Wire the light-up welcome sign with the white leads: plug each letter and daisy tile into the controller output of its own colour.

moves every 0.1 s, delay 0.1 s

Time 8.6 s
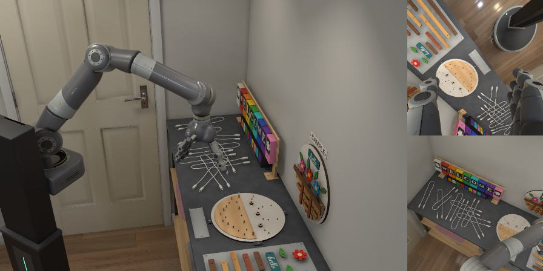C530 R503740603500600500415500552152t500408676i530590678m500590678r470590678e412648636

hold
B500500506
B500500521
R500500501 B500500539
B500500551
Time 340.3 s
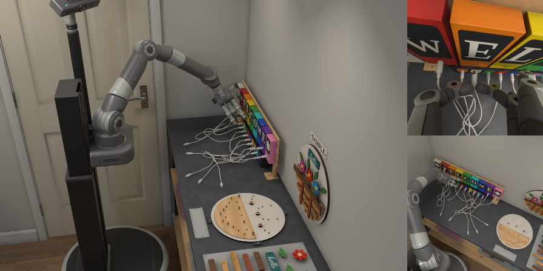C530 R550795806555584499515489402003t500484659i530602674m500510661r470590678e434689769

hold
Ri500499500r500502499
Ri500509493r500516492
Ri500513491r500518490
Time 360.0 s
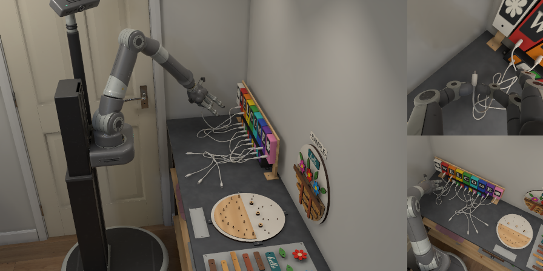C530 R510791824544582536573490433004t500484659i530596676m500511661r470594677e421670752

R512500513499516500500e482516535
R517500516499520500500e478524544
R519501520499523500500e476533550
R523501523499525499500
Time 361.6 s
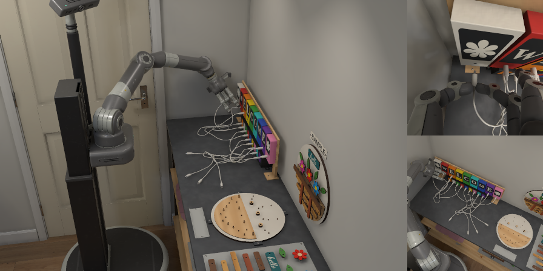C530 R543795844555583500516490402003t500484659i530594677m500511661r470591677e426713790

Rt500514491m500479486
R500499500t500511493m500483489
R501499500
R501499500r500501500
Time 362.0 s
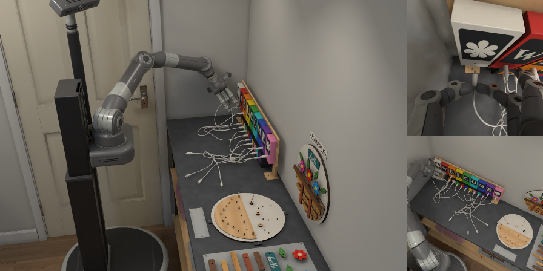C530 R544795844555583500516490402003t500484660i530593677m500511661r470593677e426712790

Ri500501499
hold
R499499501i500504498r500504498
Ri500515492r500517490
Ri500518490r500518490
Ri500518489r500518489
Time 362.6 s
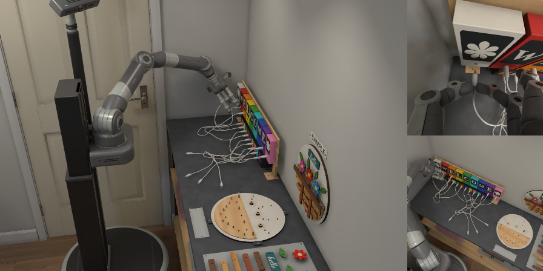C530 R543794844555583500516490402003t500484660i530602672m500511661r470604672e426712790

Ri500516489r500517487
Ri500513491
Ri500510492r500509492
Ri500506495
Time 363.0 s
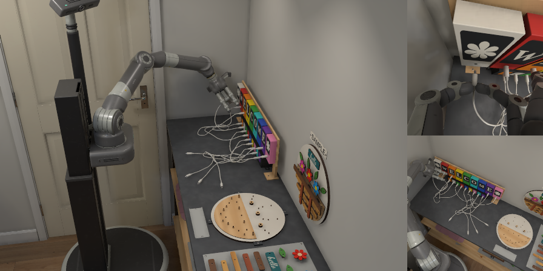C530 R544794844555583500516490402003t500484660i530620661m500511661r470622659e426712790

hold
hold
hold
R506500500
R511500501
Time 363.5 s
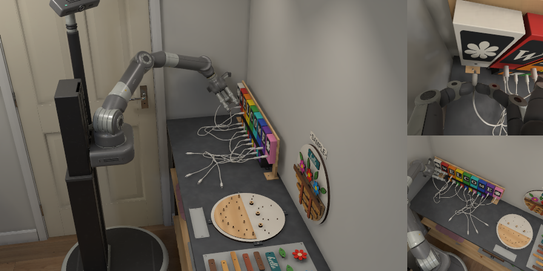C530 R544794844555583500516490402003t500484660i530626655m500511661r470626655e427713790

R510500501
R507499501500499500500
R505499501
R504500500
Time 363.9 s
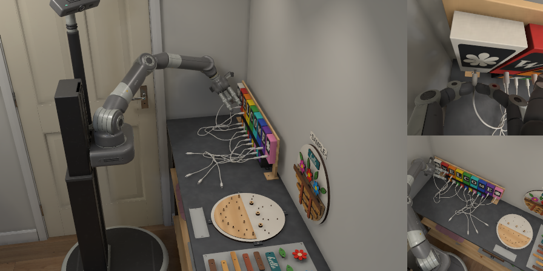C530 R547794845555583500516489402003t500484660i530626655m500511661r470626655e430715790

R503500500
R503500499
R503500499
hold
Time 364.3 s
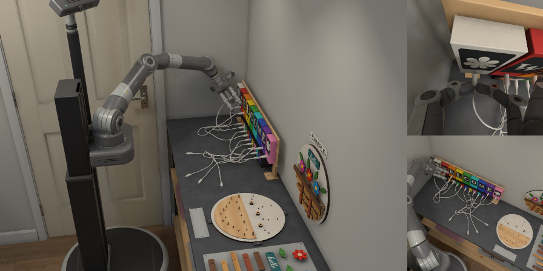C530 R548794845555583501517490402003t500484660i530626655m500511661r470626655e431716789

hold
R502502499
R502503499
hold
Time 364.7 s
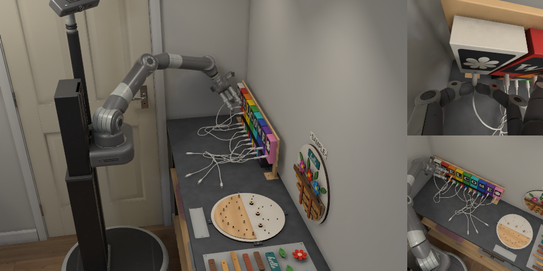C530 R548794845555583501517490402003t500484660i530626655m500511661r470626655e431716789

R503501499
hold
hold
R501500500t500506497m500491495
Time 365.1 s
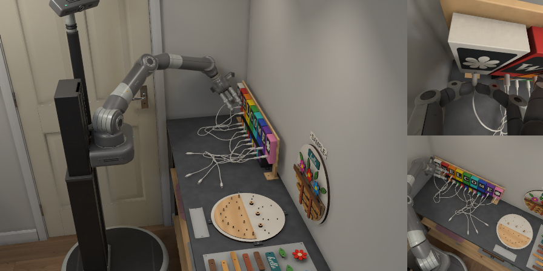C530 R549795845555583501517490402003t500484660i530626655m500511661r470626655e431716789

Rt500501500m500499500
R500500500t500498500m500501500
R500500500500501499500t500497500m500503500
R500502500501501496500t500495500m500505500
R500504500502501492500t500493499m500509499
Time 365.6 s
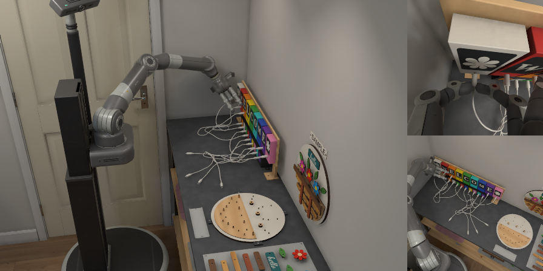C530 R549795845556583500516490402005t500483660i530626655m500511661r470626655e431716790

R501504500503502490500i500499501m500509499r500499501
R500504500503502491500m500506499
R500503500501501494500t500499499
Ri500499501r500499501
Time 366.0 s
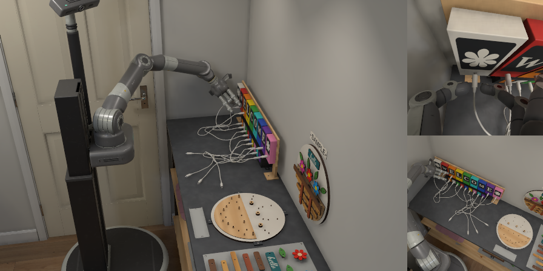C530 R549797845566575502513491401021t500477659i530626656m500521660r470626656e423717793

R501500499
hold
hold
hold
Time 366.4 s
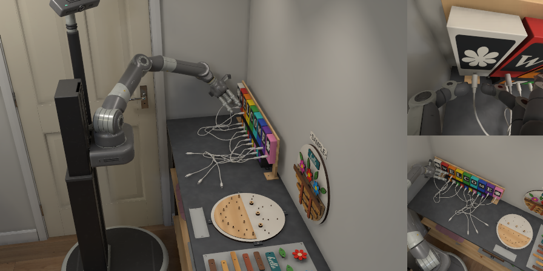C530 R549797845567574502512491401022t500476658i530625657m500521660r470625657e422718794

hold
R499500499
R500500499
R500500499
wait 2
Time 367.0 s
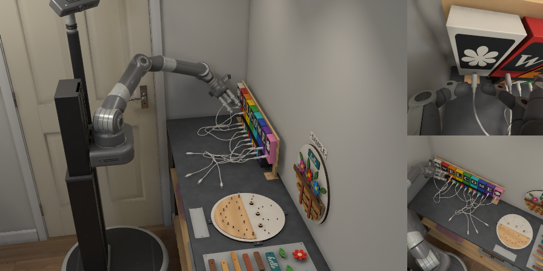C530 R549797845567574502512491401022t500476658i530625657m500521660r470625657e422718794

Rt500505500m500495500
hold
Rt500505500m500495500
Rt500504500m500495500
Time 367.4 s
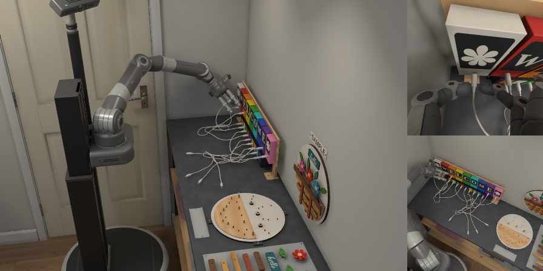C530 R549797845567574502512491401014t500480658i530625657m500517660r470625657e422718794

Rt500503500m500495500
Rt500503500m500495500
Rt500499500m500499500
Rt500506496i500498502m500489494r500498502
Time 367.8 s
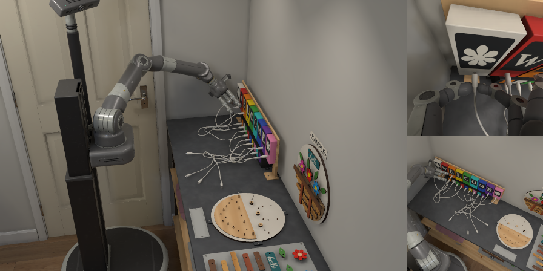C530 R549797845567574502512491401007t500483659i530625657m500513661r470625657e422718794

Rt500513491i500495505m500479485r500494505
Rt500518488i500491508m500472479r500491508
Ri500491507m500474481r500492507
Rt500519488i500492506m500472480r500492506
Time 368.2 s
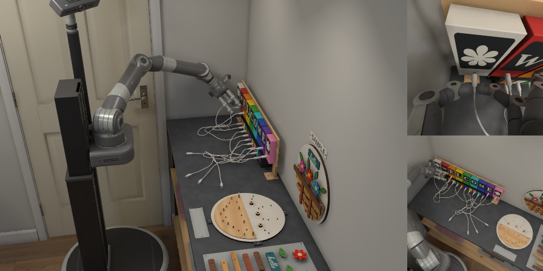C530 R549797845567574502512491401004t500484657i530617664m500511659r470617663e422718794

Ri500492506r500492506
Ri500492505r500494504
R500500500t500519488i500492505m500471479
Ri500511491r500507495
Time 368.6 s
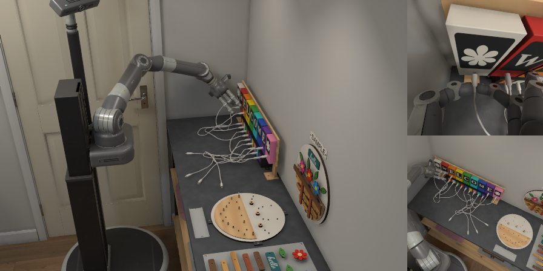C530 R549797845567574502512491401004t500484658i530609669m500511660r470608671e422718794

Ri500517487r500507495
Ri500516487r500507495
Ri500513488r500508494
Ri500505496r500510491
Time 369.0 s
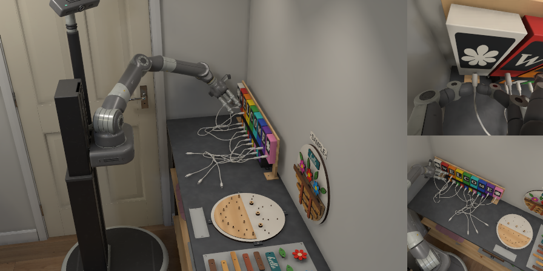C530 R549797845567574501512491401004t500484658i530624657m500512660r470613667e422718794

Ri500501499r500510492
Rr500509492
hold
hold
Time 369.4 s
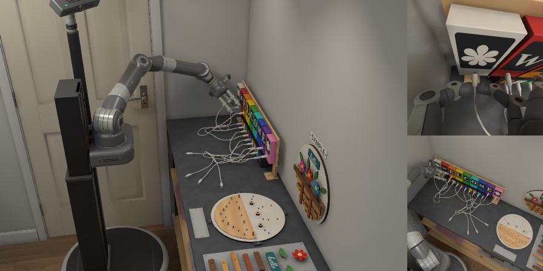C530 R549797845567574502512491401004t500484658i530625657m500512660r470625657e422718794

hold
R501500500
R503501499
R506501499
R509500499
R512498498
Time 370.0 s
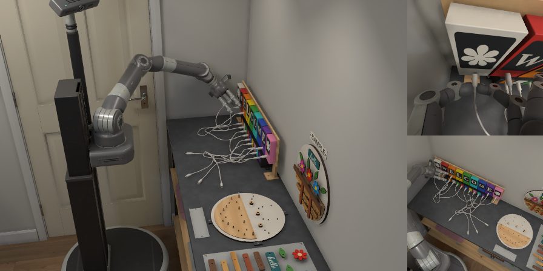C530 R549797845567574502512491401003t500485657i530624658m500512660r470626655e423718794

R513498497
R512499497
hold
hold
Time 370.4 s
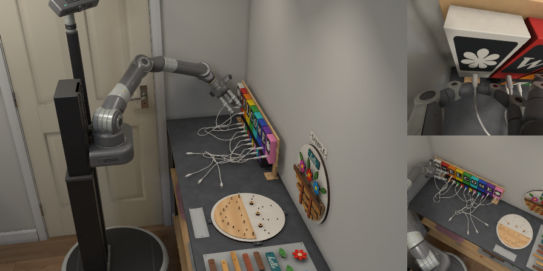C530 R551797845567574502513491401004t500485657i530624658m500512659r470626655e424719793

R509499498
hold
hold
R505500498t500510495i500502498m500484491
R501500499t500500501i500501500m500499500
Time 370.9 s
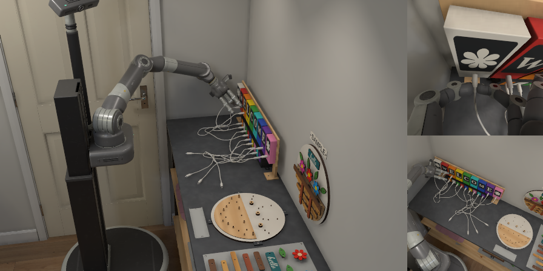C530 R551797845567574502513491401004t500485657i530624658m500512659r470626655e424719793

R501500499t500498500m500501500
R500500499t500497500m500502500
R494495498500500501500t500496499i500499502m500503499
R485488497500500502500t500493500m500508500r500499500
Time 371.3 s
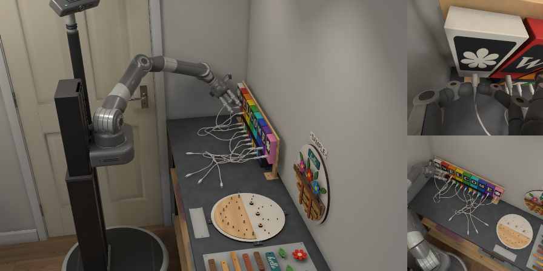C530 R550797845567574502512491401007t500483658i530623658m500513660r470626655e423718794

R477482496499499505500t500495500i500501500r500499501
R472480494499498507500m500505501
R469481488499495509500i500502498
R466482482498490510500r500499501
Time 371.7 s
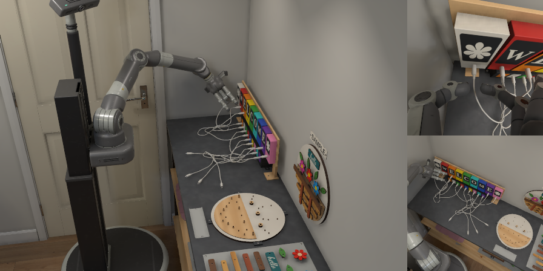C530 R539790843561579503516491402020t500477657i530624657m500521660r470626656e416703789

R468485473497485509500e490453470
R471489467497481508500e492454465
R474493461497477507500e498454457
R476495457497474505500e505455450
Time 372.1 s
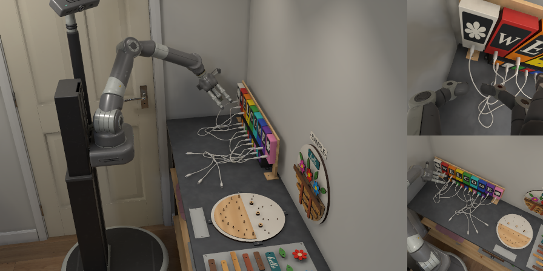C530 R526784833551585512537491408021t500476657i530624657m500521660r470625657e412688778

R478496455498472504500e513458443
R478496456498472504500e517464439
R480497459497472503500
R484499464498474502500
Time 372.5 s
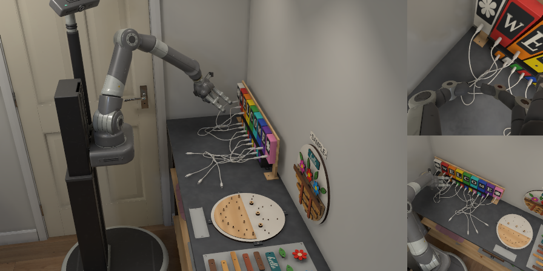C530 R515783814538588528572491431021t500476658i530625657m500521660r470625657e416669753

R488502468499475502500
R492504472500475501500
R496505474501476501500
R497507475502476501500
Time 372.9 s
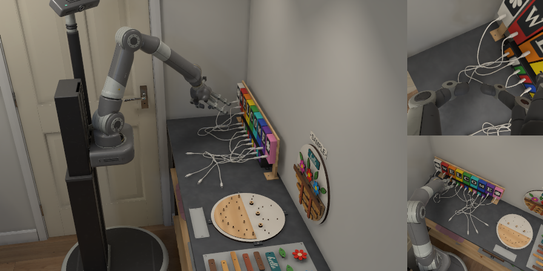C530 R509783800524589538593490465021t500476658i530625657m500521660r470625657e422663735

R497508476503475500500
R497509475503474500500
R497509473503472501500
R497510472503470501500
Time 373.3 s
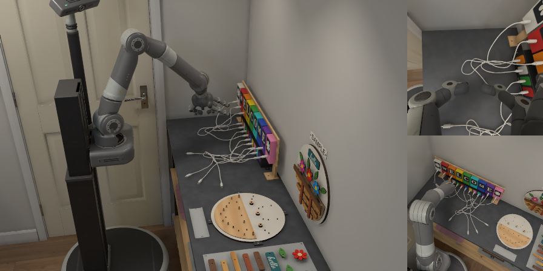C530 R506787788505587548599490508021t500476658i530625657m500521660r470625657e433665726

R498510472503469501500
R497510472503469502500
R497510472502469503500
R497511472502469503500
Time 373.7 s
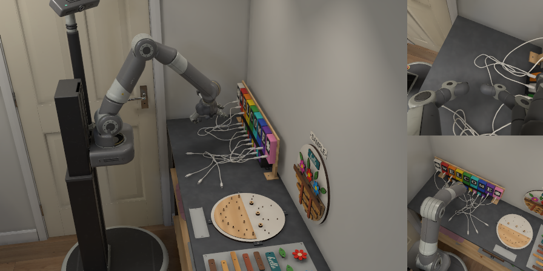C530 R504790777484585550588489547021t500476658i530625657m500521660r470625657e442669722

R497511472502469503500e529520497
R496511473502469503500e527520499
R496511473501469503500
R496511473501469503500
